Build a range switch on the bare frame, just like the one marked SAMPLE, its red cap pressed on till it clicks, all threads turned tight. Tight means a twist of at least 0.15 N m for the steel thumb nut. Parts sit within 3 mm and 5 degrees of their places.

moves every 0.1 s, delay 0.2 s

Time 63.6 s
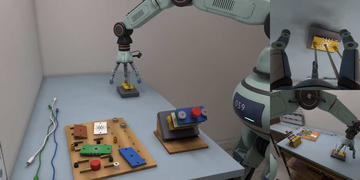C518 R488584549503600499502499400142t500419647i570540647m429541647e550483505

R500483500t500513500
R500470500t500511499i491495499m509495499
R500459500t500507499i492495499m508495499
R499456493t500506500i491495500m509495500
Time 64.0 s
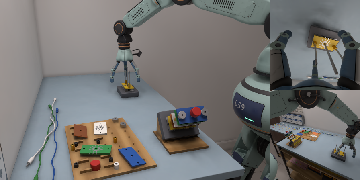C518 R487581549503600499502499400129t500428647i563537647m437536647e551481505

R497459481t500505500i490494500m510494500
R494474466500500500500t500506500i490494500m511494500
R492497452t500507500i490494500m510494500
R491512444500501500500t500508500i490494500m510494500
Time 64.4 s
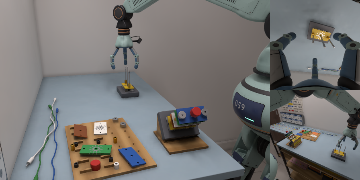C518 R487561543503600500501500400106t500436647i551530647m449529647e554467498

R490516443t500508500i490494498m511494497
R490515442t500508500i496498500m504498500
R491515442500501500500t500508500i496498499m504498498
R490515443500501501500t500508500i497498498m502499499
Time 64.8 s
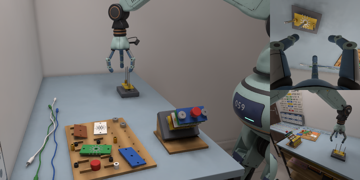C518 R483566519502600500501500400081t500446647i540523646m461522645e551462486

R490515443t500501500i496498499m504498499
R490515443499501501500t500503499i492495497m507496498
R490515442t500505497i500500499m501500499
R490515444500501500500t500505499
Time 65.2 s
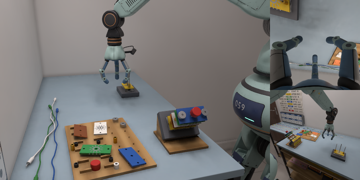C518 R478573493501600500499500400071t500453647i536521645m464521644e547462473

R490516442t500504498
R490516441500501501500
R491515441t500501499
R492515447
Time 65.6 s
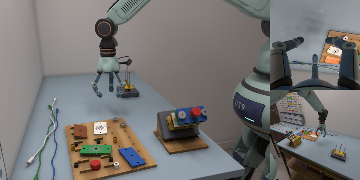C518 R475579471501600501498501400067t500458645i536521643m465520643e544466463

R492516454
R494518465499501501500
R497519481
R499515493
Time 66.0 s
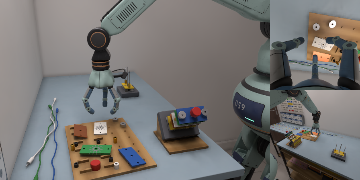C518 R471585447501600501498501400067t500459644i536521643m465521643e541472451

R499508499
hold
hold
hold
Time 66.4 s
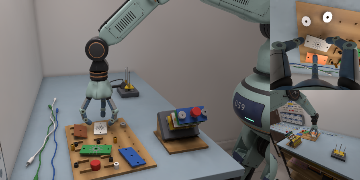C518 R470592442500600500497500400067t500459644i536521643m465521643e539477448

R501505500
R501511500
R501514500
R500512500
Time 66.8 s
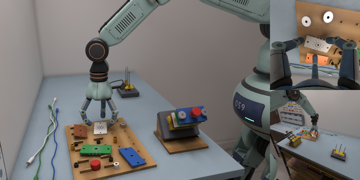C518 R470594442500600500497500400067t500459644i536521643m465521643e539478448

R500507500
hold
Ri500500501m499500501
hold
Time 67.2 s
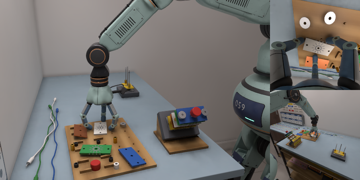C518 R470597442499600500497500400067t500459644i536521643m465521643e538480448

Rt500503497i494497493m505497493
R500505500t500509493i489494489m510494489
R500506500t500512490m510494490
R500505500t500511495i499499501m501499501
R500504500t500502501i498499503m502499503
R500503500t500498504m503499502
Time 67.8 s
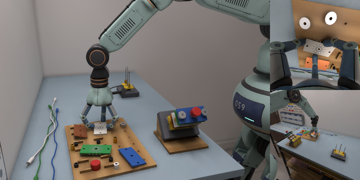C518 R470598442500600500497500400050t500465638i528516635m472516635e538481448

Rt500498502i496498499m505498498
R500505499t500500499i496499497m505498496
Rt500502498m503498497
Ri497499497
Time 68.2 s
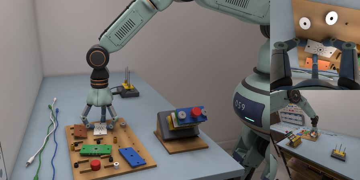C518 R470598442499600500497500400048t500467638i528515638m473516637e538481448

hold
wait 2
R500500500
R500497500
R500494500
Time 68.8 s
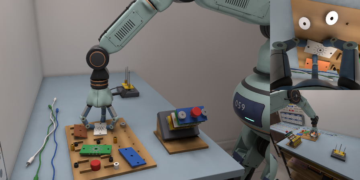C518 R470599442499600500497500400048t500467635i528515635m472515635e538482448

R501491501t500503498i495498497m505498497
R502486506i494498497
R502483514t500503498i493497497m506498497
R505488529m507497496
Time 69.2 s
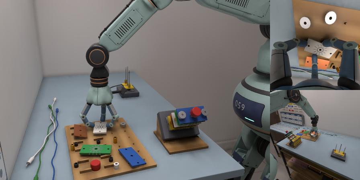C518 R470596442500600500497500400046t500469635i528515635m472515635e538480448

R508497543t500503499i492497497m508497496
R510501551t500503499i491497496m509496496
R510502553t500504498m510496495
R510501553t500505498i489496495m511495495
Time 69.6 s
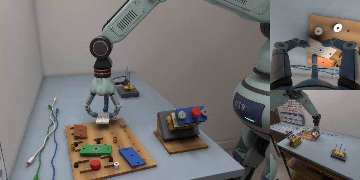C518 R472592454499600500497500400045t500470634i528514634m472514634e540474455

R510502553
R510502551t500505498m512495495
R510503549
R506510534m512496495
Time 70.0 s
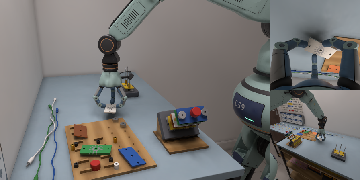C518 R476592477500600500497499400045t500471634i527514634m472514634e541472468

R503518520
R501518508t500503499
R501513502i488497495
R501507500
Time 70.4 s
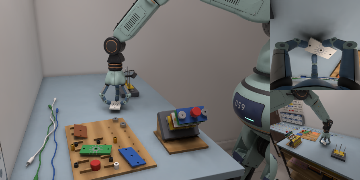C518 R479597493500600500497500400044t500471634i527514634m472514634e541476477

Rt500504498i488497494
Rm513496494
Ri487497494
Rt500503499i490498496m510497496
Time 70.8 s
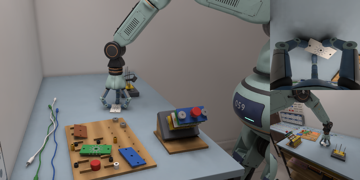C518 R480601494500600500497500400044t500471634i527514634m472514634e540478477

Rt500501500i497499499m503499499
Rt500499500i501500502m499500502
Rt500496500i503502504m497502504
Rt500494501i505503507m495503507
Rt500492504i503503503m495504505
Rt500495504i502503500m496504503
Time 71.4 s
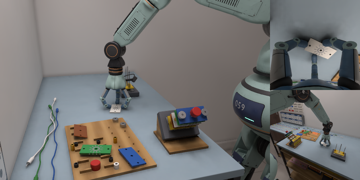C518 R480600494500600500497500400048t500469634i529515637m470515637e540478477

Ri502503499m495505502
Rm495506502
Rm494507503
Rm493507503
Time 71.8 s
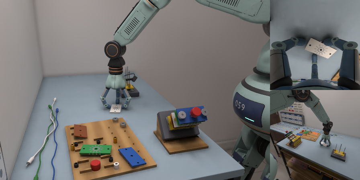C518 R480600494499600500497500400056t500463638i531518638m470516639e541478477

hold
Rm493506503
R500501499m493506503
R498493496m492506503
R495485490500499500500
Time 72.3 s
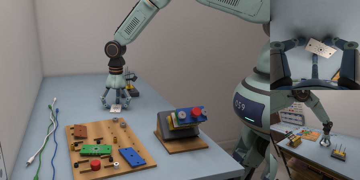C518 R480600494499600500497500400058t500463638i532518638m468519640e541477477

R489483476499498503500m502498497
R484486462498498505500m506495496
R479490454498498506500m506495496
R476490448497498507500
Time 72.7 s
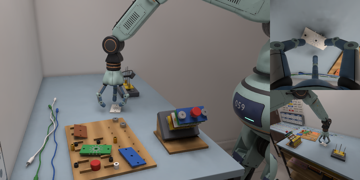C518 R476594486496600499498499400062t500463638i532518638m463522641e542474474

R476490447497498507500m502499499
R476490447497498507500
R476490446498498508500
R476491447498498508500
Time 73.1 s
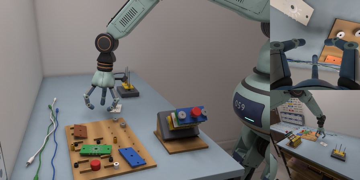C518 R466589463486599495502495400058t500463638i532518638m468519638e541472463

R478493452497498507500
R482498461498499505500
R489507474499499504500
R494514487
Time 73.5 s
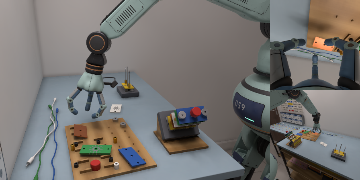C518 R455586439476597491505492400058t500463638i532518638m468519638e540475450

R498511496499500501500
hold
hold
R500500500
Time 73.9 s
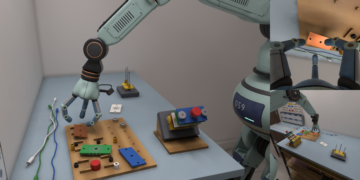C518 R453590436474596490506492401058t500463638i532518638m468519638e539478448

R500501500
R500507500
R501514501500499499500
R501516501
R501514500
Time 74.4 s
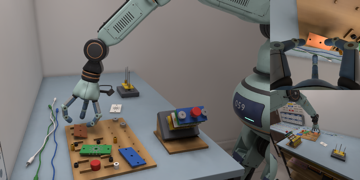C518 R453591436474596490506492401058t500463638i532518638m468519638e539479448

R501508500
R500503500
hold
hold
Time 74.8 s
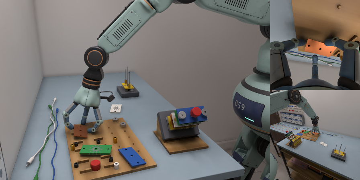C518 R454596436475596490507491401057t500463638i531518637m468519638e537482448

R499503500t500503498i496497496m504497495
R499504500t500510495
R499505500t500510495i496497496m504498495
R500504500t500502497i501500500m504498498
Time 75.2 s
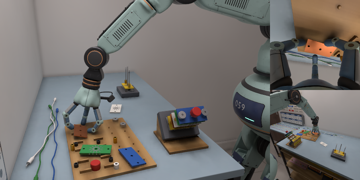C518 R454597436475596490507491401053t500464637i529517635m470517636e537483448

Rt500498501i498499500m502499500
Rt500496503i496498499m505497499
Rt500499503
R500502500t500502500i495497498m506497497
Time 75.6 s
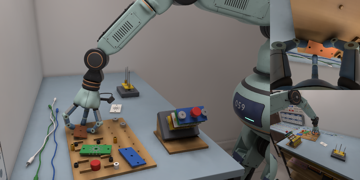C518 R453598436475596490507491401047t500468635i527516633m472515633e537484448

hold
Rt500501499m505499497
hold
hold
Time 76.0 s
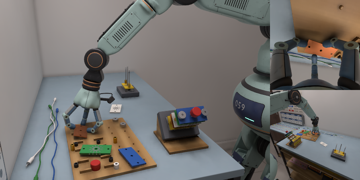C518 R453598436475596490507492401045t500469635i527514633m473513633e537484448

R500499500
R500497500
R500495500
R500494500t500502498i493498498m506499498
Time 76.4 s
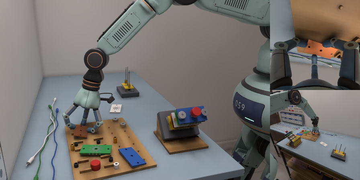C518 R453598436475596490507491401045t500469635i527514632m473513632e537484448

R500493500
R500494500
R500496500
hold
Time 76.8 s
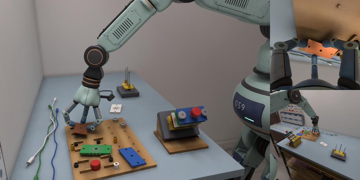C518 R454595436475596490507491401045t500470633i527514633m473513632e538481448

hold
hold
R501489504
R504479511500499499500
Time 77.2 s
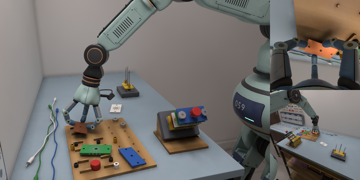C518 R454595436475596490507492401045t500470633i527514633m473513632e538481448

R508478524501499498500
R512483535501499497500
R514485541501499497500
R514485544502500497500
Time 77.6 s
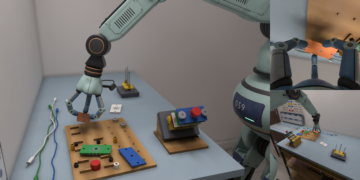C518 R456587443476597491508492401045t500470633i527514633m473513632e540475451

R515486543502500497500
R515487543502499496500t500501500
R514487543502499496500
R514487543502499497500
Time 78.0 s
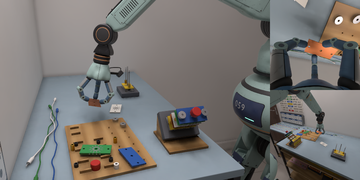C518 R463580465481598493509495401045t500470633i527514633m473513632e544466463

R514486543502499497500
R514486543502499497500t500504497i491496497m509497498
R514486544502499497500t500505497i490496496m509497497
R515487543502499496500t500506497m510496497
